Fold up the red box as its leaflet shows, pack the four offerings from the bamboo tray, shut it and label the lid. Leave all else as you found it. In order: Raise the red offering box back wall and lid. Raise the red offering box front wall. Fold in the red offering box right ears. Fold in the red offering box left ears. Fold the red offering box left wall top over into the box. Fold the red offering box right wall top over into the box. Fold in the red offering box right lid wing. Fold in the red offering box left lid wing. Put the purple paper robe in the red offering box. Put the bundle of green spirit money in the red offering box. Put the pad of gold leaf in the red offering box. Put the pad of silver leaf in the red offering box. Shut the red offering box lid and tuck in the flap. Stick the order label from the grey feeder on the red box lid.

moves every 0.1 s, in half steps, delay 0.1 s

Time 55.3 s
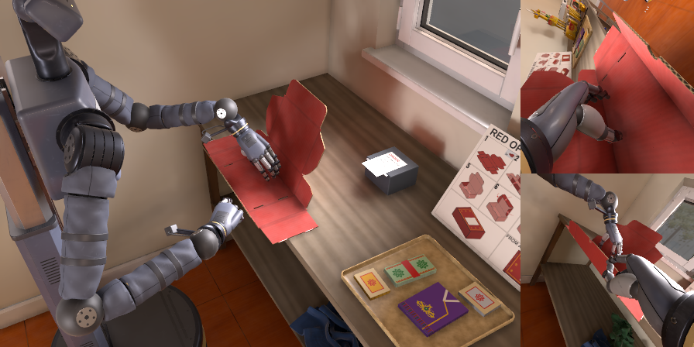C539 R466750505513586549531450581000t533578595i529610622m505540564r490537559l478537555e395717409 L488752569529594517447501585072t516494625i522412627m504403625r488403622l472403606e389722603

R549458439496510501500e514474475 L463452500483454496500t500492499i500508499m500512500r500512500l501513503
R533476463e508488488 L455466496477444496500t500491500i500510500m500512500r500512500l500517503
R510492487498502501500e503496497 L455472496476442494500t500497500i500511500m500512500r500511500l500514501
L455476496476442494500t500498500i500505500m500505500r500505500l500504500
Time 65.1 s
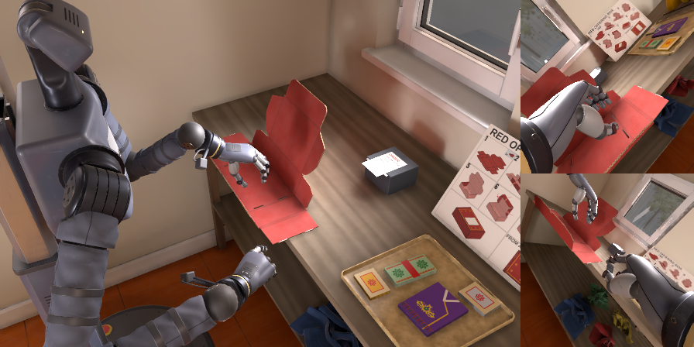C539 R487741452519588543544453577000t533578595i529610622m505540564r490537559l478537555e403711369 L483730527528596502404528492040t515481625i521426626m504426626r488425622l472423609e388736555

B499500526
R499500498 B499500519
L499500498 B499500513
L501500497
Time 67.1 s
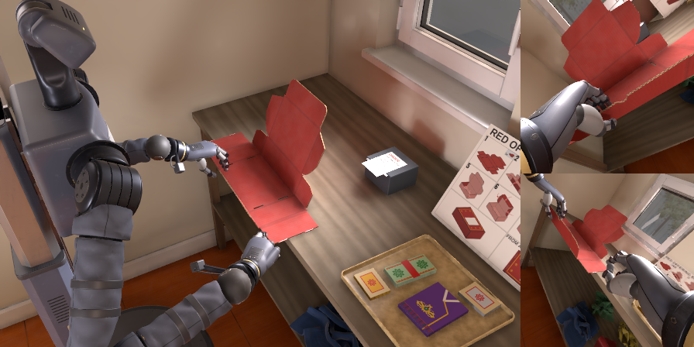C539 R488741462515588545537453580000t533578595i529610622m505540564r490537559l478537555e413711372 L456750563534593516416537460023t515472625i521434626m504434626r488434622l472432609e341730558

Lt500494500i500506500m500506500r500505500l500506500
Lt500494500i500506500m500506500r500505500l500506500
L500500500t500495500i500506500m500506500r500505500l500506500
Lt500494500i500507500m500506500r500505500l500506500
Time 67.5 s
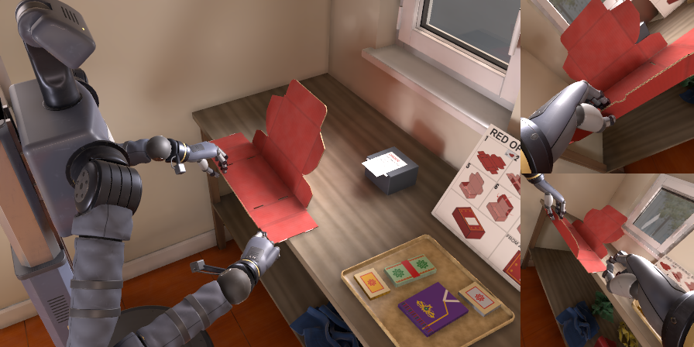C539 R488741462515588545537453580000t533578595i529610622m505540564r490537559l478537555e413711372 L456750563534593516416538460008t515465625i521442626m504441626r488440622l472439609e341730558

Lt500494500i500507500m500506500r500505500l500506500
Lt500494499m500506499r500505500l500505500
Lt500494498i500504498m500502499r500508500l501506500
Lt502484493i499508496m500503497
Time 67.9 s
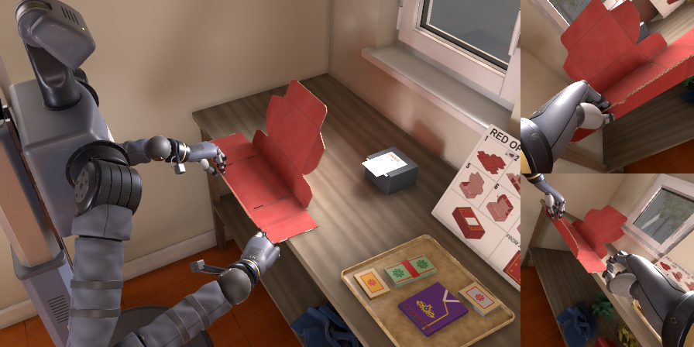C539 R488741462515588545537453580000t533578595i529610622m505540564r490537559l478537555e413711372 L456750563534593516416538460000t515462625i521447626m504447626r488446622l472446610e341730558

Lt503475488i499512494m500505496r500504498
Lt503473487i499512494r501505498l500502499
Lt503474488i499513494m500505497l500502499
Li498514494m500505498r501504499
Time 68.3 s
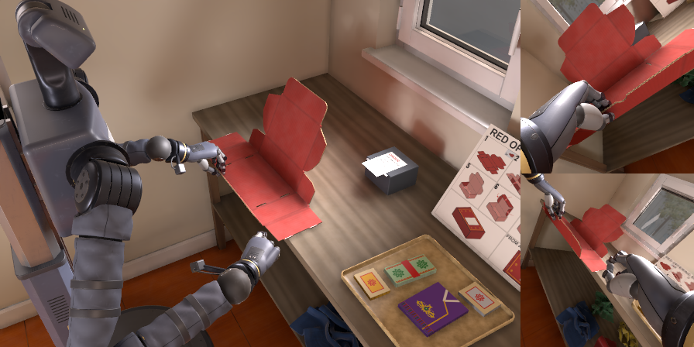C539 R488741462515588545537453580000t533578595i529610622m505540564r490537559l478537555e413711372 L456750563534593516416537460000t516460624i522447625m504447624r487449622l473450609e341730558

L501498502r501504498
hold
hold
hold
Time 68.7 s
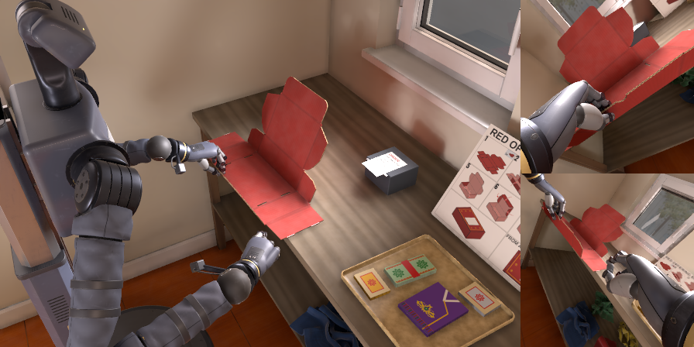C539 R488741462515588545537453580000t533578595i529610622m505540564r490537559l478537555e413711372 L456750563534593516416538460000t516460624i522447626m504448625r488449622l472450609e341730558

L512500480
L525500460500502500500
L530498451500504500500
L529500449t502475489i498516493r500501499
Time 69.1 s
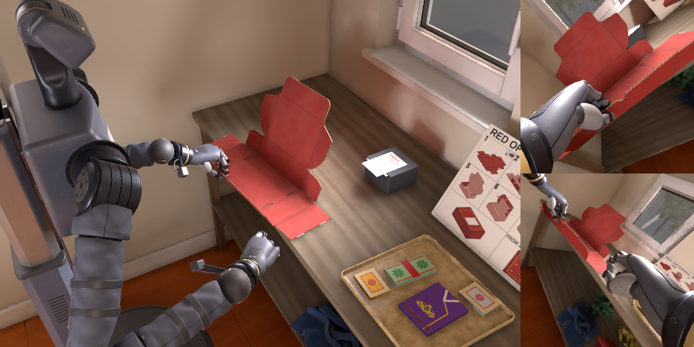C539 R488741462515588545537453580000t533578595i529610622m505540564r490537559l478537555e413711372 L460750558534593516416538461000t516460624i522446626m504448624r488451621l473451609e344732555

L529500449498502501500
L528500452
L529500454500504500500
L528500452e532510478
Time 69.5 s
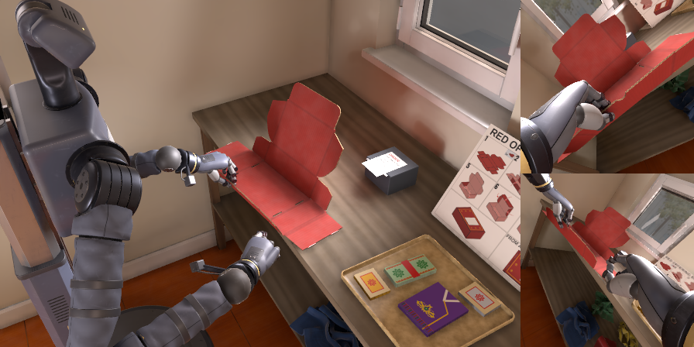C539 R488741462515588545537453580000t533578595i529610622m505540564r490537559l478537555e413711372 L466750547534593515415537462000t516459624i521446626m504448624r488451621l473451609e352736547

L527500455e532506494
L523500461499502498500e533504508
L520500468e531502518
L514500475t501475489m501503499r500500501e527502519
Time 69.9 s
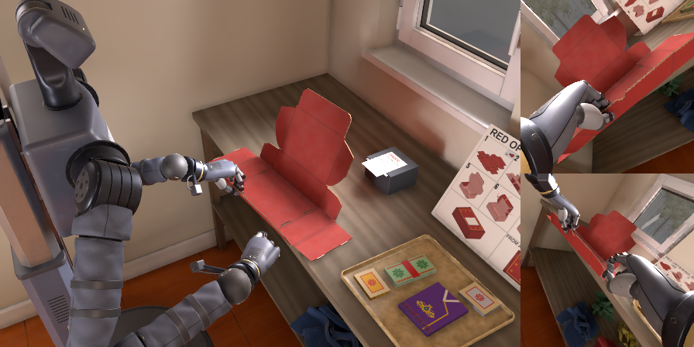C539 R488741462515588545537453580000t533578595i529610622m505540564r490537559l478537555e412711372 L472750538535593515415538464000t516459624i521446626m504448624r488451621l473451609e359738545

L507500486e519500514
L502500495e507500506
Lr500502499
hold
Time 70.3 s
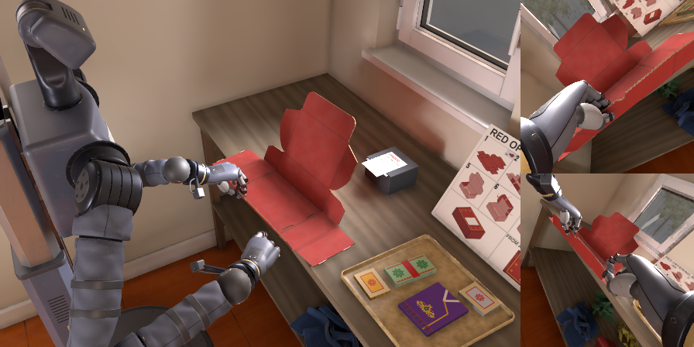C539 R488741462515588545537453580000t533578595i529610622m505540564r490537559l478537555e413711371 L473750535535593515415538464000t516459624i521446626m505448625r488450622l473451609e363738547

hold
L498500501498504501500
L497500499498508501500
L497500499500510500500t500476488i498517492
L496500501500510500500
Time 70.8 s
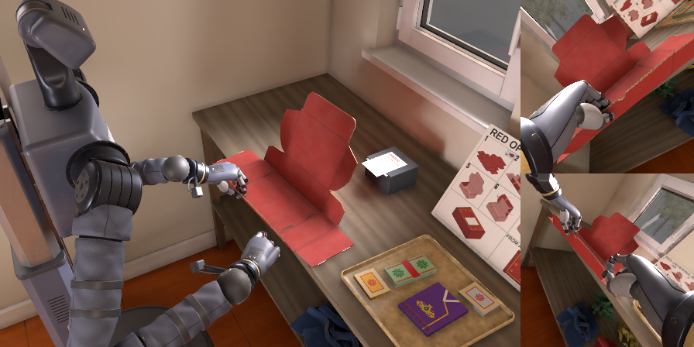C539 R488741462515588545537453580000t533578595i529610622m505540564r490537559l478537555e413711371 L473750535535593513413537467000t516459624i521446626m505448625r487451621l473451609e362738549

L496500501500510500500
L498500501500510500500
L497500499
hold
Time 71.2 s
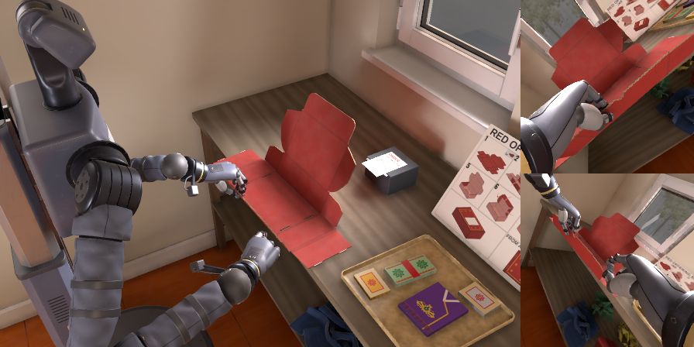C539 R488741462515588545537453580000t533578595i529610622m505540564r490537559l478537555e413711371 L472750535536593511411538473000t514459624i516446625m504448625r487451621l473451609e361737553

hold
hold
L497500508500506500500
L494500513500510500500
L492500518500510500500
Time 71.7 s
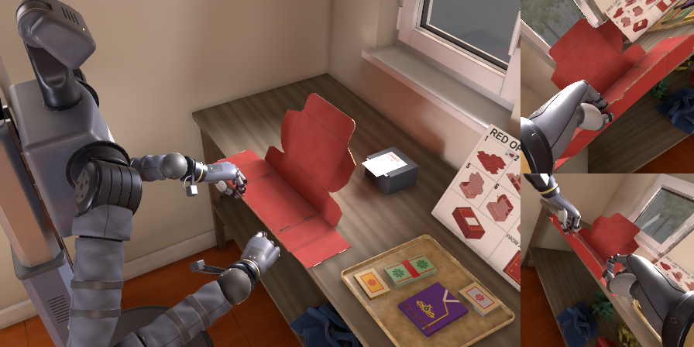C539 R488741462515588545537453580000t533578595i529610622m505540564r490537559l478537555e413711371 L472750535536593510411538475000t514459624i516446625m504448625r488451621l473451609e360736555

L491500516500510500500t502476489i503518492
hold
hold
L500500500
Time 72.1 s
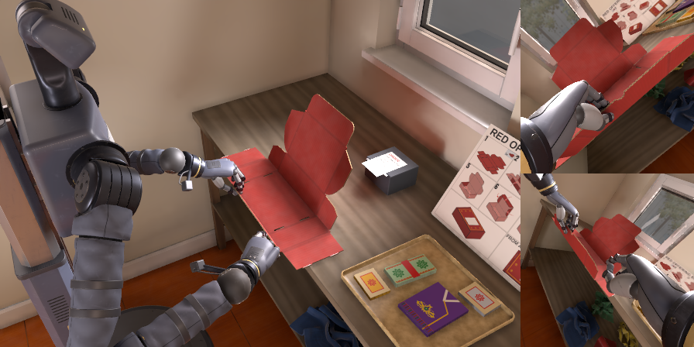C539 R488741462515588545537453580000t533578595i529610622m505540564r490537559l478537555e413711371 L471750538537593508409538480000t515459624i520446626m505448625r488451621l473451609e358734561

Li499517493r500501500
Lt500482493i499512495m500503499
L500500500t500494498i499504499m500501500r500501500
Lt499501500i498499500m500499500r500500499l500499500
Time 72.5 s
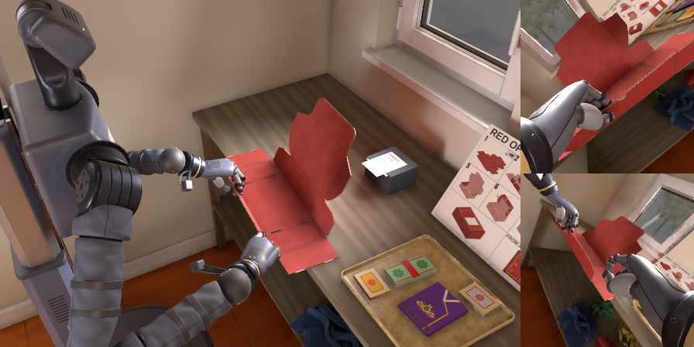C539 R488741462515588545537453580000t533578595i529610622m505540564r490537559l478537555e413711371 L471750538537593508410538480000t516460624i524446626m505448625r487450622l473451609e358734561

Lt499502500i499497500m500498500r500498499l500497500
Lt499502500i500496500m500496500r500496500l500496500
Lt499503500i500495500m500495500r500495500l500495500
Lt499510500i499490500m500490500r501491500l499488500
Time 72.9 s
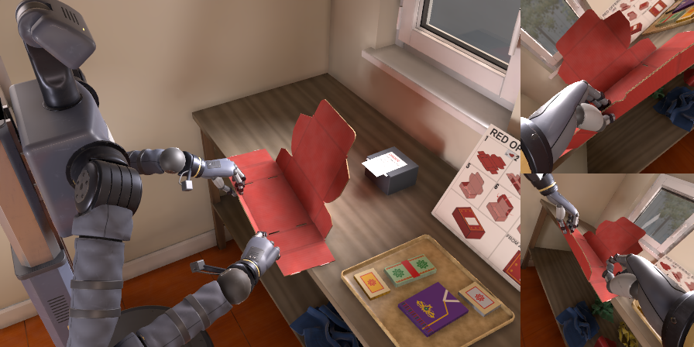C539 R488741462515588545537453580000t533578595i529610622m505540564r490537559l478537555e413711371 L471750538537593508409538480003t516462624i521444626m505445625r487448621l473448609e358734561

Lt500509500i499492500m500491500r501492499l500486500
Lt500506500r500491500
Lr500494501l500494500
hold
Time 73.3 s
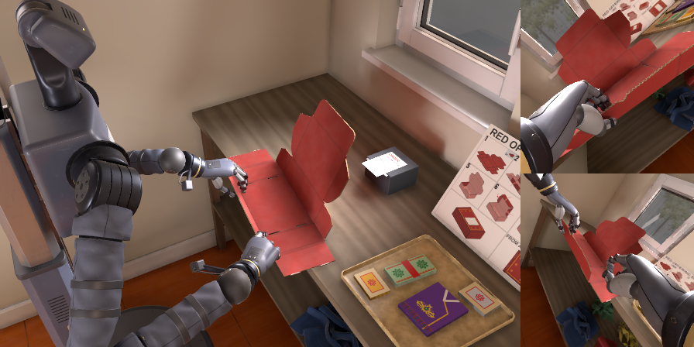C539 R488741462515588545537453580000t533578595i529610622m505540564r490537559l478537555e413711371 L471750538537593508409538480021t515471624i521435626m505435625r488438621l473434609e358734561

hold
L498496501t500503500i500497500m499497500r500496500l500497500
L491478499t500511500i500489500m499489500r500490500l500489500
L486460497500502500500t500520500i500481499m500485500r500483500l499481501
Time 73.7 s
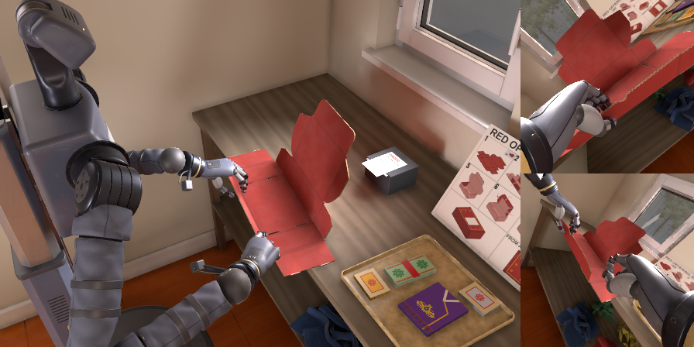C539 R488741462515588545537453580000t533578595i529610622m505540564r490537559l478537555e413711371 L471750538537593508409538481023t515472624i521434626m504434625r488434622l472432609e358734561

L486452497501506502500t500525500i500476499m500480500r500477500l499477498
L494452500504512505500t500527500i500474500m500476501r500478501l500477494
L514464507507520508500t500521499i500478499m500477500r500478500l501484494
L531478513511528511500t500514498m500482499r500486499l500489495
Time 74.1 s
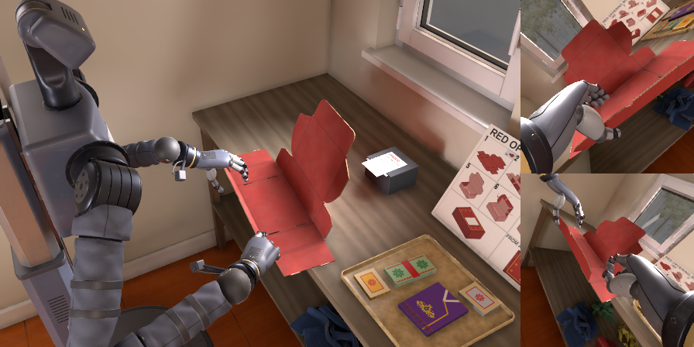C539 R488741462515588545537453580000t533578595i529610622m505540564r490537559l478537555e413711371 L468740538536593508408537485073t515498625i521407626m504412626r488410623l472407607e360733565

L539486517512534513500r500490499
L539486517512534514500t500503499r500495499
L538486515512534513500
L538488515512534513500
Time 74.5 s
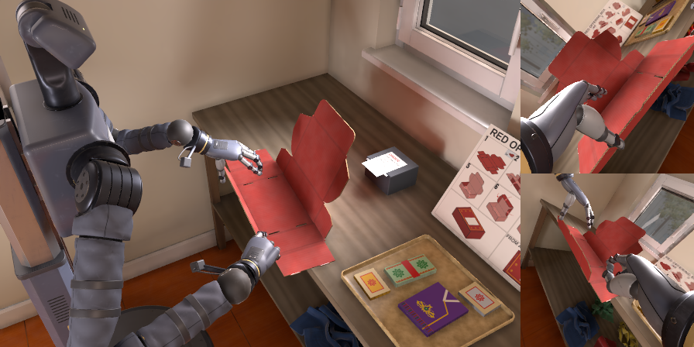C539 R488741462515588545537453580000t533578595i529610622m505540564r490537559l478537555e413711371 L475737541529595509405528510096t515511623i521395625m504394625r488394622l472396602e373727577

L538492513511534511500
L535496512512534508500
L532502511513534506500
L530506510512534504500
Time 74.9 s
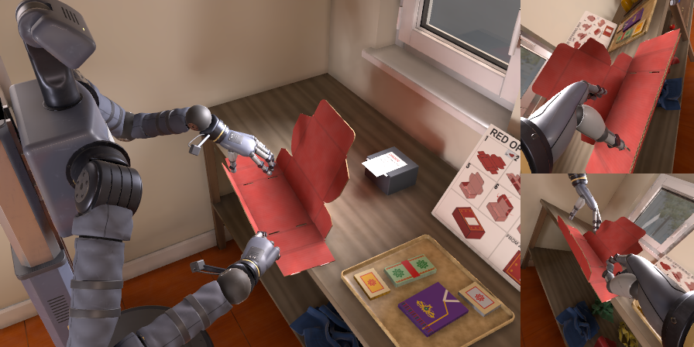C539 R488741462515588545537453580000t533578595i529610622m505540564r490537559l478537555e413711371 L483735544523597511409518537096t515512623i521395625m504394625r488393622l472396602e385719587

L528512506512536502500
L528514506511536500500
L526514507513536499500
L526514507513536501500
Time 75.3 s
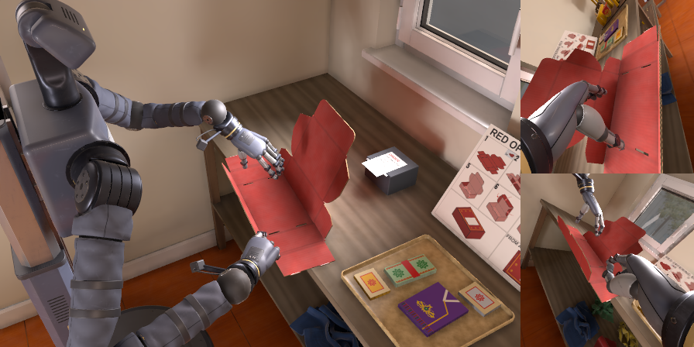C539 R488741462515588545537453580000t533578595i529610622m505540564r490537559l478537555e413711371 L490737546525596513422512561096t515512623i521395625m504394625r488393622l472396602e392712591

L528514506513536501500
L528518506513534501500
L527528509511532500500
L525540507509526501500
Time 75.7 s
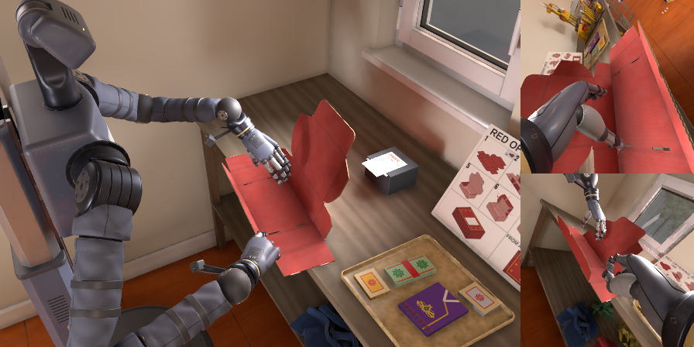C539 R488741462515588545537453580000t533578595i529610622m505540564r490537559l478537555e413711371 L496741547528595516440504580096t515512623i521395625m504394625r488393622l472396602e399708592

L517554506506516500500
R499504503499498503500 L510560504
R487520516491494510500 L503556501
R478540530482490520500 L501548502
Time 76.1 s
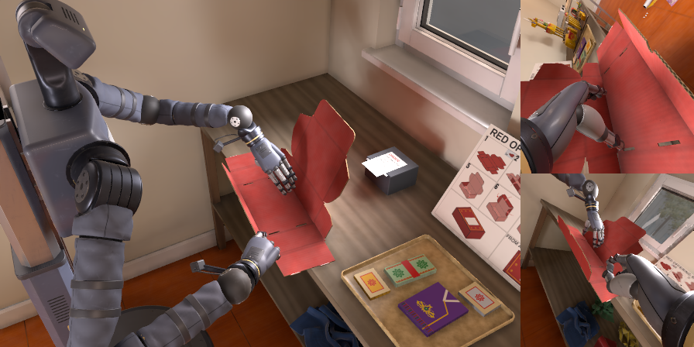C539 R488741462514588544537454581000t533578595i529610622m505540564r490537559l478537555e413711371 L500752549530594517452500587096t515512623i521395625m504394625r488393622l472396602e402709590

R474548538478486526500 L500546500
R477546535479486523500 L500542500
R487528520486492514500 L498528501
R497510508 Li502499500
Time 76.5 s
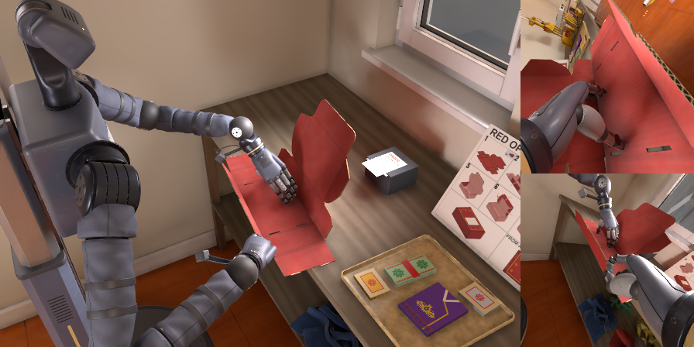C539 R482751469495595532535472589000t533578595i529610622m505540564r490537559l478537555e425713373 L500759549531594516451502587096t514513623i519395624m504394625r488393622l472396602e401711587

Lt503500500
hold
Li504499500
Lt504499501
R505502502 Lt505499501i505499500
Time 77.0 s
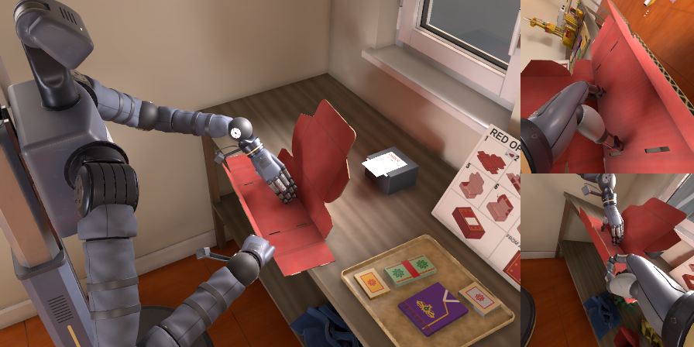C539 R481752469493595530534474590000t533578595i529610622m505540564r490537559l478537555e426713374 L500760548532593516451502587096t513513622i518394624m504394625r488393622l472396602e401712587

R507502506
Lt505499500i506500500
Lt505499500i506500500
Lt505499500i506500500
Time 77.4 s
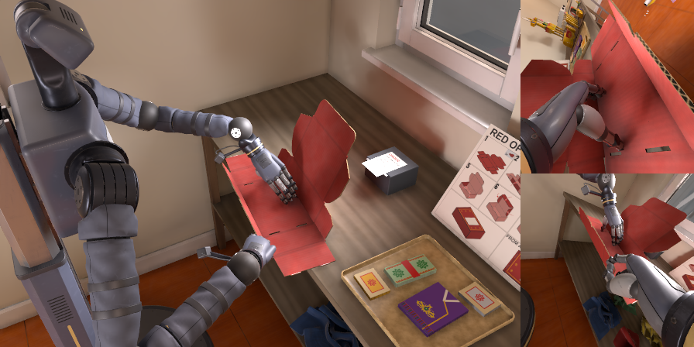C539 R482752470493595530534474590000t533578595i529610622m505540564r490537559l478537555e427714375 L500759549532593516451502587096t514513623i520394624m504394625r488393622l472396602e401712587

hold
Lt505498500
Li506501500
Lt506498500
Lt507497501i506502501
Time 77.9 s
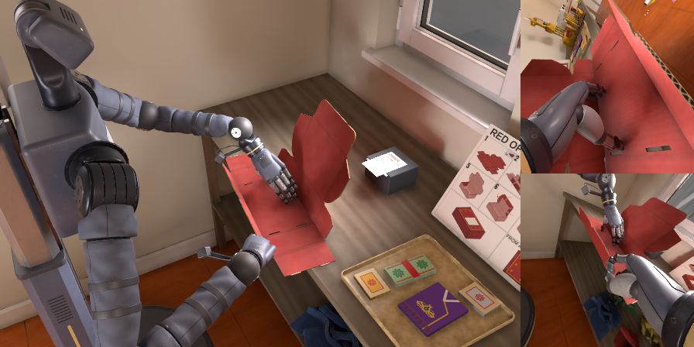C539 R482752470493595530534474590000t533578595i529610622m505540564r490537559l478537555e427714374 L500759549532593516451502587096t514513622i521393623m504394625r488393622l472396602e401711587

Lt507496501
Lt508495502i505503501
Lt506495502i505503501
Li505504501
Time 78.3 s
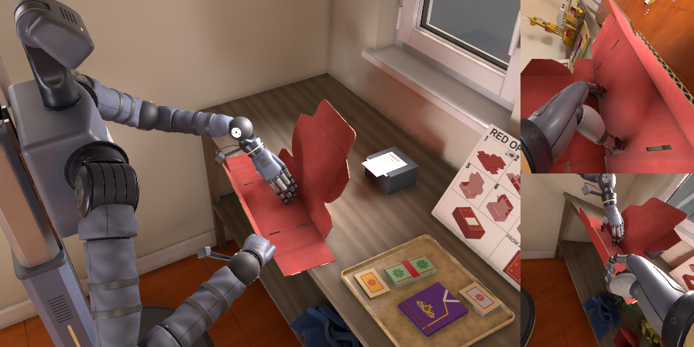C539 R482752470493595530534474590000t533578595i529610622m505540564r490537559l478537555e427714374 L501759549532593516451502587096t515513622i521393623m504394625r488393622l472396602e401711587

Lt506495501i504506502
Lt506496501i504508503
Li504510503
Li504511503
Li504512503
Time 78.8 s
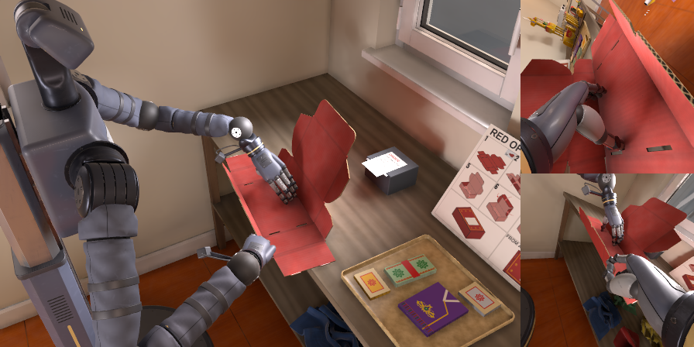C539 R482752470493595530534474590000t533578595i529610622m505540564r490537559l478537555e427714374 L501759549532593516451502587096t515513622i521394624m504394625r488393622l472396602e401711587

Li504513503
Li503514504
Lt505495501i503515504
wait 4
Lt504496500
hold
hold
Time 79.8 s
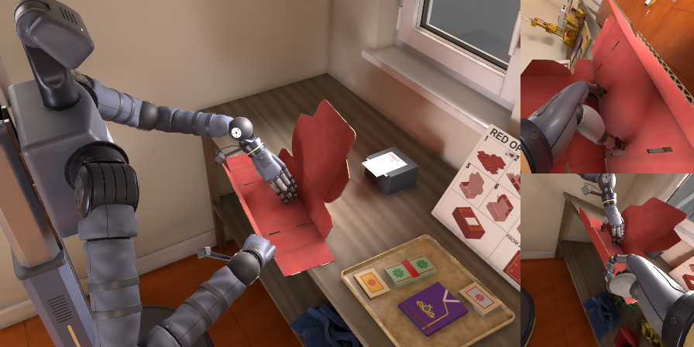C539 R482752470493595530534474590000t533578595i529610622m505540564r490537559l478537555e427714374 L501759548532593516451502587096t515513622i521395624m504394625r488393622l472396602e401711587

hold
Lt504496501
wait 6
R501516487508522488500
R500530472516546474500e361510515
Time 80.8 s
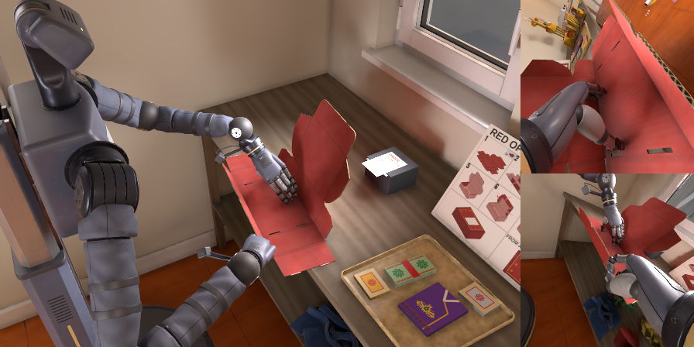C539 R482752470495595530536473590000t533578595i529610622m505540564r490537559l478537555e427714374 L501759548532593516451502587096t515513622i521395624m504394625r488393622l472396602e401712587

R497536467518554469500e337512535 Li503513503
R501538470518554469500
R509546473516552470500
R515550479513546473500 Lt504496501
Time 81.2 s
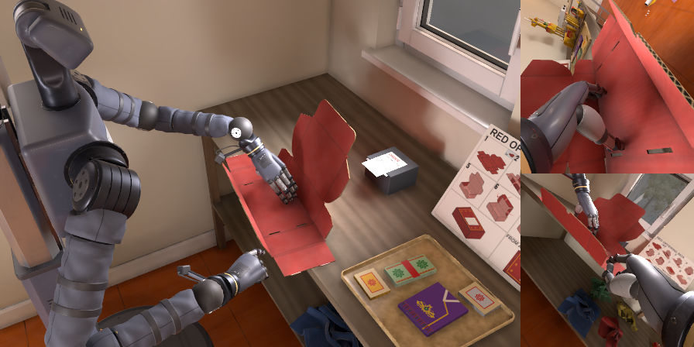C539 R483760463529588539558452565000t533578595i529610622m505540564r490537559l478537555e397716380 L501759548532593516451502587096t515513622i521396624m504394625r488393622l472396602e401711587

R522552491507530484500
R530548499501512493500
R536530505 L497526503502498506500
R536512505500496500500 L498524505502496506500
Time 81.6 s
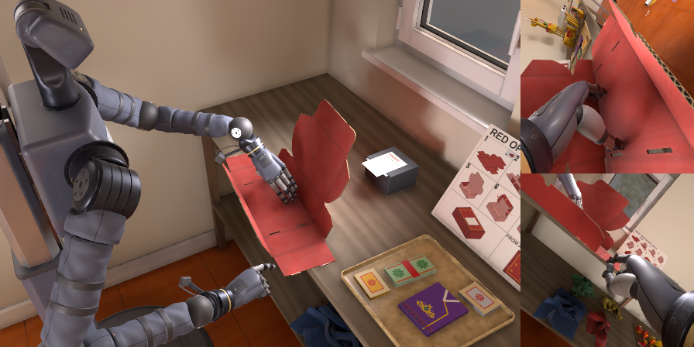C539 R488769461545582536563442552000t533578595i529610622m505540564r490537559l478537555e393717384 L501759548532593516451502587096t515513622i521396624m504394625r488393622l472396602e401711587

R536502505501492502500 L499522507504494505500
R538502502501490502500 L500520506504492505500
R542502503498490501500 L500520506504490505500
R542502503498490501500i500502499 L500522506504490505500
